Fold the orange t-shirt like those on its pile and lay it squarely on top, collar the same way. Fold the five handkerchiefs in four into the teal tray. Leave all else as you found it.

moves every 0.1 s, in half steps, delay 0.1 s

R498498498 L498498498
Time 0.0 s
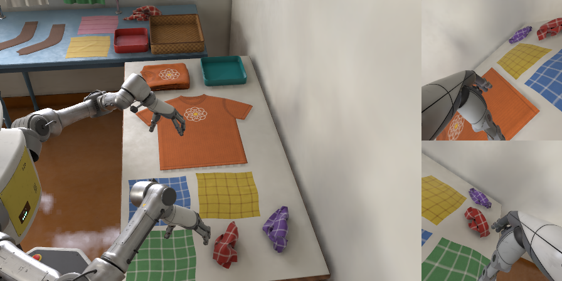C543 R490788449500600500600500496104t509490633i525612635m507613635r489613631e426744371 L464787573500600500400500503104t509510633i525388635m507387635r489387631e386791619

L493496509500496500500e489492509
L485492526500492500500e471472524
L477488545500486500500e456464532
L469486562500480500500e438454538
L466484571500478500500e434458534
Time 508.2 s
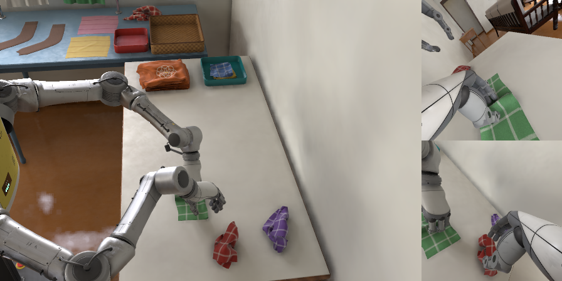C543 R504778468500600500589500546044t514521634i525580635m506580635r489581631e434735380 L489818515500600500487500599024t515470634i525429635m507429635r489434632e415740579

L496504500t501496500i500505500m500504500r500506500
Lt501496500i500505500m500504500
L496506500t501496500i500505500m500504500r500505500
L496506502t501496500i500505500m500504500r500506500
Lt501495500i500505500m500504500r500506500
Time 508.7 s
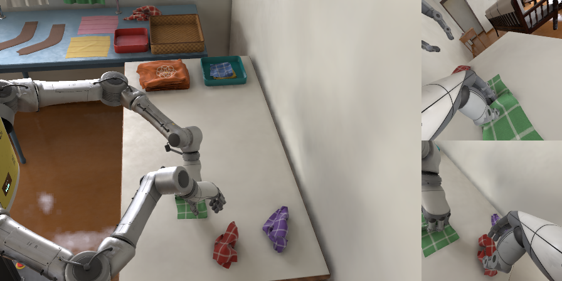C543 R504778468500600500589500546044t514521634i525581635m506580635r489581631e434735380 L489818515500600500487500599012t516464634i525436635m507435635r489442632e415740579

Lt501495500i500505500m500504500
Lt501495500i500506500m500505500
Lt501494500i500506500m500505500
Lt501494500i500506499m500505500
Lt501493500i500506499m500505500
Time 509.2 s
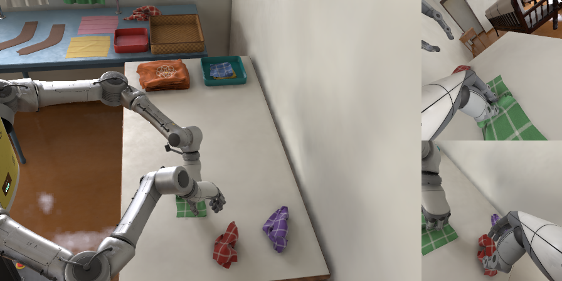C543 R504778468500600500589500546044t514521634i525581635m506580635r489581631e434735380 L489818515500600500487500599001t517460635i525443636m507441635r489448632e415740579

L496506500t500498499m500506499
Lt501493498i498505499m500502499
Lt502487496i497507497m499504498
L494506503t502483496i497508497
Lt502484496
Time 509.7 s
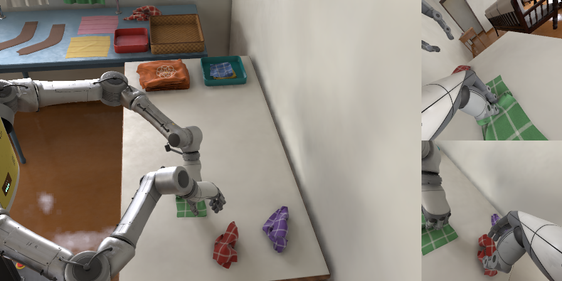C543 R504778468500600500589500546044t514521634i525580635m506580635r489581631e434735380 L489818515500600501487499599000t517460636i526445636m507443636r489448632e415740579

Lt502485496
Lt502485495
Lt502485495m500505498
Lt502485496
Lt502485496
Lt502485496
Lt502485495
Lt502486495
Lt502486495
Lt502485496
Lt502485496
Lt502485496
Lt502485495
Lt502485495
Lt502485495
Lt502485496
Lt502485496
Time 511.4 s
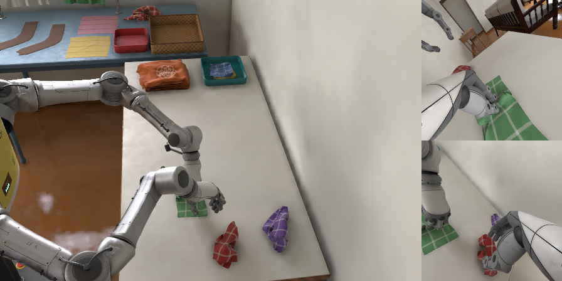C543 R504778468500600500589500546044t514521634i525581635m506580635r489581631e434735380 L489818515500600501487499599000t517459636i526444636m506443636r489448632e415740579

L498498500500500500500t502483494i498511496
L496494500t503476491i496515495m500507497
L496490499t504471488i495517493m500509495
L496478499t504471488
L496466500t504471488m499508496
L496462500t504471489i500518493
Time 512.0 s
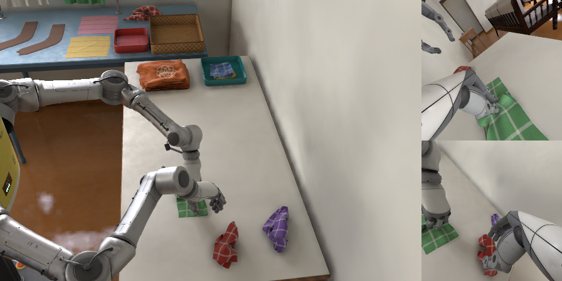C543 R504778468500600500589500546044t514521634i525581635m506580635r489581631e434735380 L489815515500600501487499599000t517458636i521443636m507445635r489448632e415738581

L498464500t504471488
L498464500t504471488
L498464500t504471489
L498464500t504471489e504480498
L498464500t504471489e505480495
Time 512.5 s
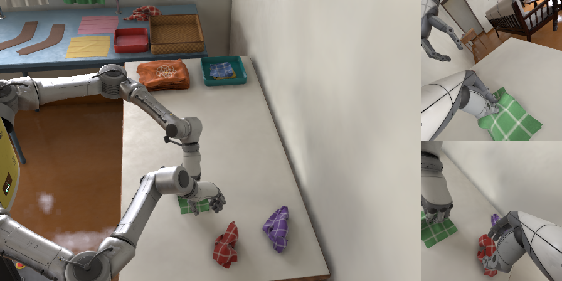C543 R504778468500600500589500546044t514521634i525581635m506580635r489581631e434735380 L489806515500600501487499599000t517458636i523444636m507445635r489448632e415734582

L496464500t504472488e504484498
L496462500t504471488e504486498
L498464500t504471488e502486498
L498464500t504471488e503486496
L498464500t504471488e503486496
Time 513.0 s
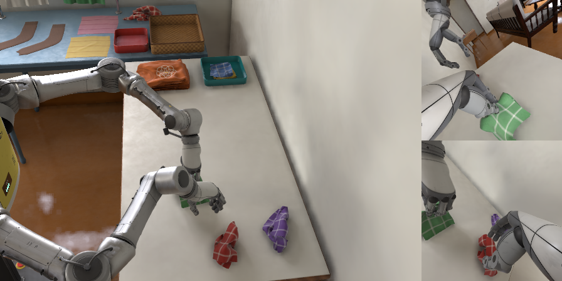C543 R504778468500600500589500546044t514521634i525581635m506580635r489581631e434735380 L489796515500600501487499599000t517458636i523444636m507445635r489448632e414727584

L498464500500502500500t504471488e501486496
L496466500t504471488
L496466500t504471488
L498472500t504471488
L500476500t504471488
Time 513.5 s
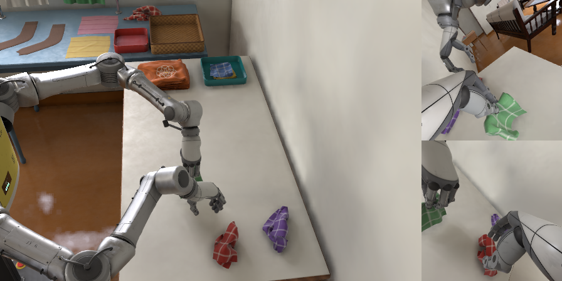C543 R504778468500600500589500546044t514521634i525581635m506580635r489581631e434734380 L489786515500600501487499599000t517458636i523444636m507445635r489448632e414722585

L498486500t504471488
Lt504471488
Lt504471488
Lt504471488
Lt504471488
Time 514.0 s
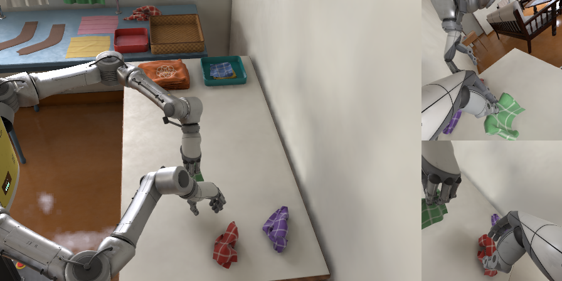C543 R504778468500600500589500546044t514521634i525581635m506580635r489581631e434734380 L489784515500600501487499599000t517458636i523444636m507445635r489448632e414721585

Lt504471488
Lt504471488
Lt504471488
R499498504500498500500 L497496504498496500500t504471488
R497498506 L497492508496490499500t504471488
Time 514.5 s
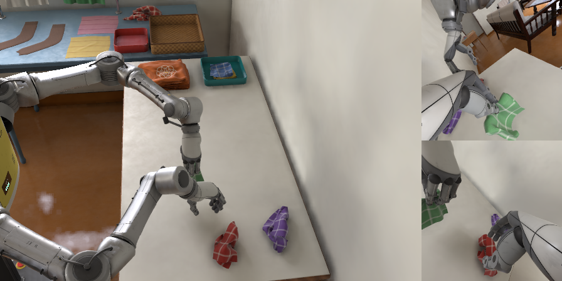C543 R504778468500600500589500546044t514521634i525581635m506580635r489581631e434734380 L489784515500600501487499599000t517458636i523444636m507445635r489448632e414721585

R497496510 L498488514496484497500t504471488
R498496514 L496484519494480497500t504471488
R496498517 L496484521492480497500t504471488
R496498517500498500500 L498484520492480497500t504471488
R498498514 L498486518492478497500t504471488
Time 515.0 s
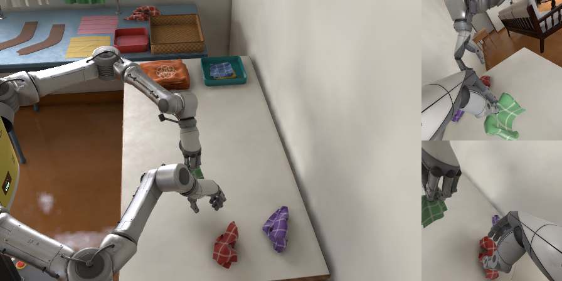C543 R504778471500600500588500547044t514521634i525581635m506580635r489581631e435734382 L489781519502600496473505596000t517458636i523444636m507445635r489448632e410720592

R498498514 L496486517492478497500t504471488
R498498514500498498500 L496486519494478497500t504471488
R498498514 L496488519494478497500t504471488
R498498514500498500500 L496488517492478497500t504471488
R497498512 L496490519492478497500t504471488
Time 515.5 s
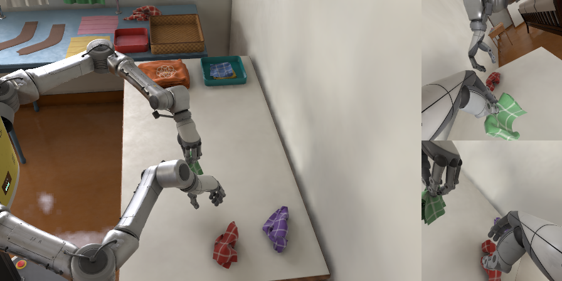C543 R504778476500600500588500548044t514521634i525581635m506580635r489581631e436735386 L489778524507599489452513587000t517458636i523444636m507445635r489448632e402717601

R497498512 L496490519494478497500t504471488
R496498515 L496490517498478496500t504471488e487484512
R496498515500498500500 L496490517500478498500t504471488e487480510
R497498512 L496490517500478500500t504471488e491488507
R497496512 L496490515500476500500t504471488e491490507
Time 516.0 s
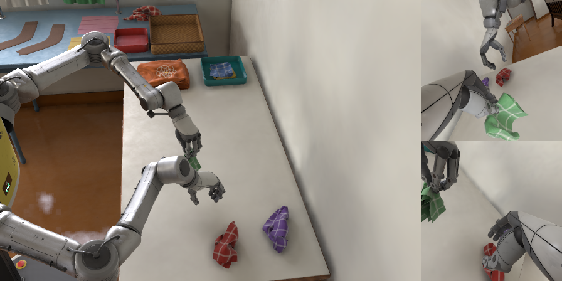C543 R503778480500600500587500549044t514521634i525580635m506580635r489581631e437736389 L489776529511599487437517575000t517458636i523444636m507445635r489448632e397713605

R497498512500498500500 L496490515500476498500t504471488
R498498514 L496492515500478498500t504471488
R498500514 L496494517500478500500t504471488
R498500514500498498500 L496492517500476500500t504471488
R497500512 L498492514500476500500t504471488
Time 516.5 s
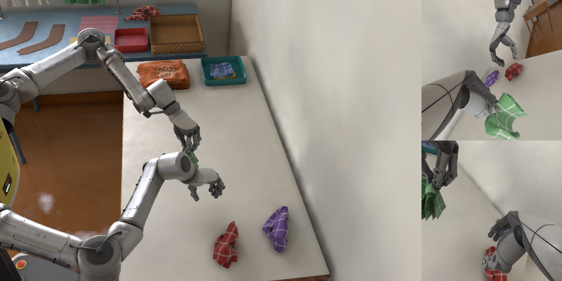C543 R503778484500600500586500550044t514521634i525581635m506580635r489581631e439736392 L489774534514599490422517560000t517458636i523444636m507445635r489448632e393712609

R497500512 L496494515500478500500t504471488
R497500512 L496494515500478500500t504471488
R496500515500498500500 L496494515500476500500t504471488
R496500513 L497494512500476500500t504471488
R497500512500498500500 L497496512502478502500t504471488
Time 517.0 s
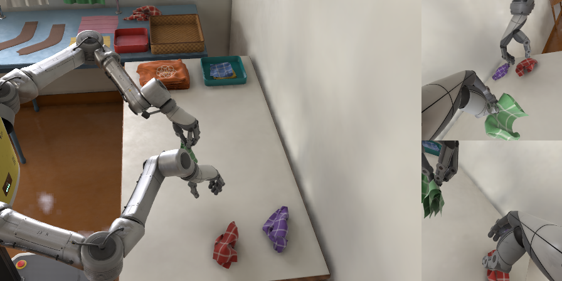C543 R503779488500600500586500552044t514521634i525581635m506580635r489581631e439736396 L488772539515599492410517541000t517458636i523444636m507445635r489448632e391716611

R497500512 L497496512502478504500t504471488
R497502512502498500500 L497494512501478506500t504471488
R497502512 L497494512501478506500t504471488
R497500512 L497494512503478506500t504471488
R497500512500498500500 L497496512503478506500t504471488e511492491
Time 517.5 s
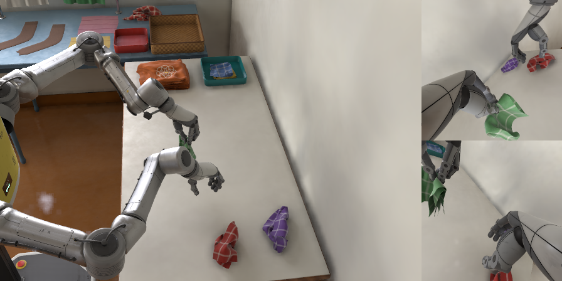C543 R503780492500600500585500553044t514521634i525581635m506580635r489581631e440737399 L488771543512599496403513518000t517458636i523444636m507445635r489448632e391716611

R496502513 L497496512503478506500t504471488e511490491
R496502513 L497496510503478506500t504471488
R497500510 L497496508500482504500t503471488
R497500508 L499498506500486504500t503472488
L499498504502490502500t503472488
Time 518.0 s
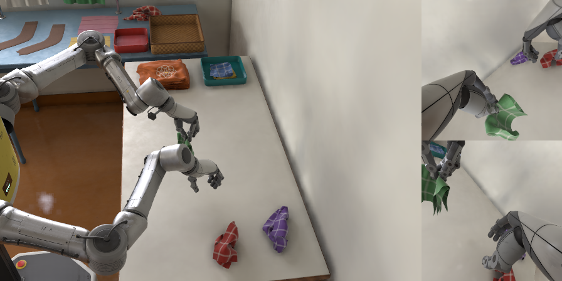C543 R503781496500600500584500554044t514521634i525581635m506580635r489581631e441738402 L488771547508600499400508500000t517458636i523444636m507445635r489448632e393715609

Lt503472488
R498498498500498500500 Lt504471489
Lt504471489
Lt504471489
Lt503472488
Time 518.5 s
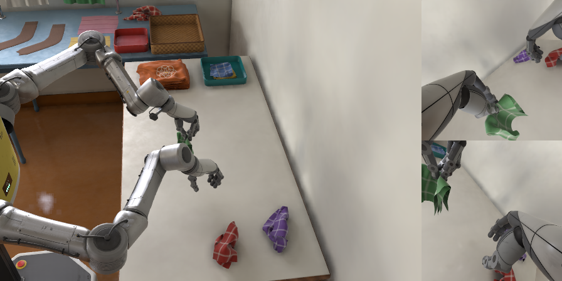C543 R503781496500600500584500554044t514521634i525581635m506580635r489581631e441738402 L488771547507600500400507497000t517458636i523444636m507445636r489448632e394715609

Lt503472488 B500502500
Lt503472488 B501508500
Lt503472488 B503515500
Lt503471489 B504521500
Lt503471489 B504527500
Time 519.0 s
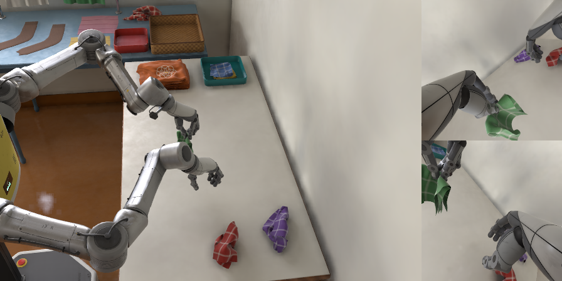C543 R503781499500600500584500554044t514521634i525580635m506580635r489581631e441738406 L488771550508600501400508497000t517458636i523444636m507445635r489448632e394715612

Lt503471489 B505533500
Lt503472488 B507539500
Lt503472488 B508544500
Lt503472488 B508549500
Lt503472488 B509554500
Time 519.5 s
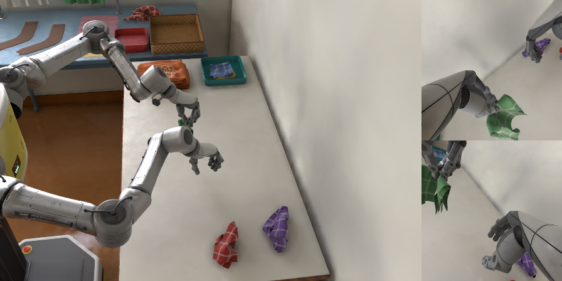C543 R503781521500600500584500554044t514521634i525580635m506580635r489581631e441738431 L489771573507600501400507497000t517458636i523444636m507445636r489448632e394715637

Lt503471488 B510558500
Lt503471489 B510562500
Lt503471489 B511565500
R498498500 Lt504471489 B511567500
Lt503472488 B511569500
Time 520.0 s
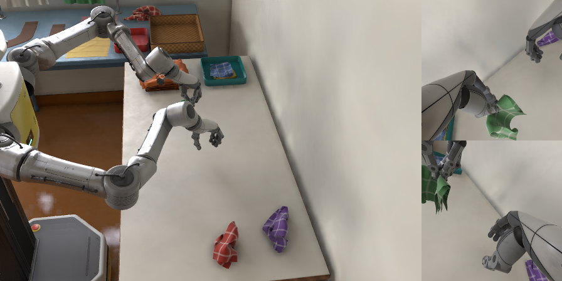C543 R504781552500600500584500554044t514521634i525581635m506580635r489581631e442738458 L489771603507600500400508497000t517458636i523444636m507445636r489448632e395715664

Lt503472488 B512570500
Lt503472488 B512571500
L498498498t503472488 B512572500
Lt503471488 B512571500
Lt503471489 B512569500
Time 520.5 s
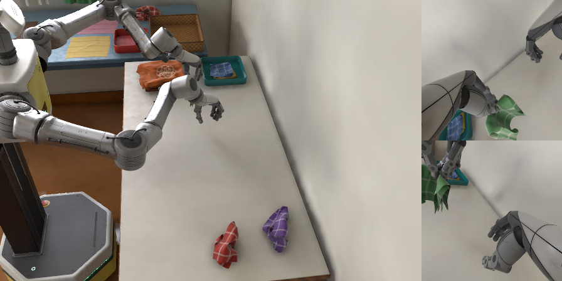C543 R505781591500600500584500554044t514521634i525581635m506580635r489581631e443738497 L490771642507600500400507497000t517458636i523444636m507445635r489448632e396715704

Lt503471489 B511567500
Lt504471489 B511566500
Lt503472488 B510563500
Lt503472488 B510559500
Lt503472488 B509555500
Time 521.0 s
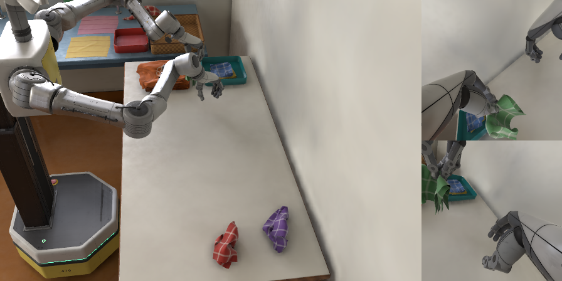C543 R506781628500600500584500554044t514521634i525581635m506580635r489581631e444738535 L491771679507600500400507497000t517458636i523444636m507445636r489448632e397715741

Lt503472488 B509551500
Lt503471488 B508546500
Lt503471489 B507540500
Lt503471489 B505535500
Lt504471489 B505529500
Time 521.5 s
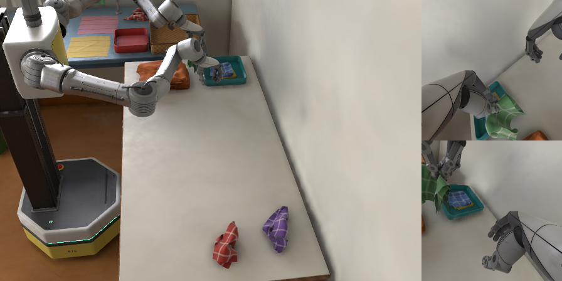C543 R507781656500600500584500554044t514521634i525581635m506580635r489581631e445738562 L492771707507600500400507497000t517458636i523444636m507445635r489448632e398715768

Lt503472488 B504523500
Lt503472488 B503516500
Lt503472488 B501510500
Lt503472488
Lt503471488
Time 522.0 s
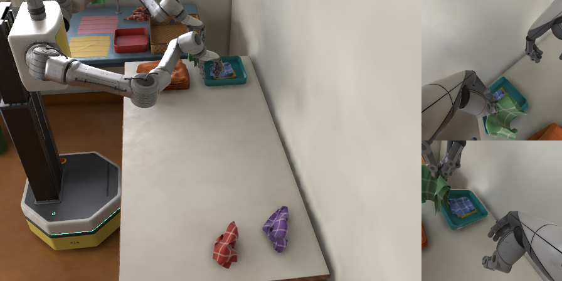C543 R507781667500600500584500554044t514521634i525581635m506580635r489581631e445738573 L492771718507600500400507497000t517458636i523444636m507445636r489448632e398715779

Lt503471489
Lt504471489
Lt504471489
Lt503472488
Lt503472488
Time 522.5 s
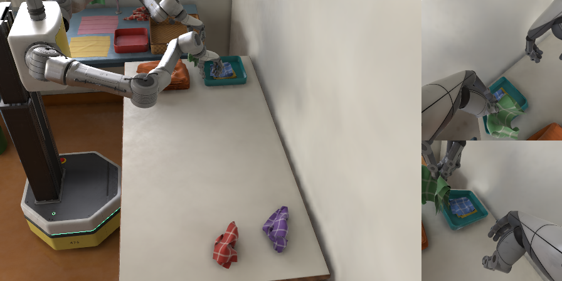C543 R507781667500600500584500554044t514521634i525581635m506580635r489581631e445738573 L492771718507600500400507497000t517458636i523444636m507445636r489448632e398715780

Lt503472488
Lt503472488
Lt503471488
Lt503471489
Lt504471489
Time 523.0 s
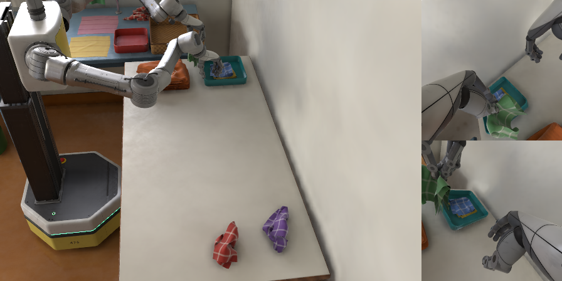C543 R507781667500600500584500554044t514521634i525581635m506580635r489581631e445738573 L492771718507600500400507497000t517458636i523444636m507445635r489448632e398715780

L504504500t504471489
L512512503500500502500t503472488
L521520506500500504500t503472488
L527524507500500504500t503472488
L531526504t503472488
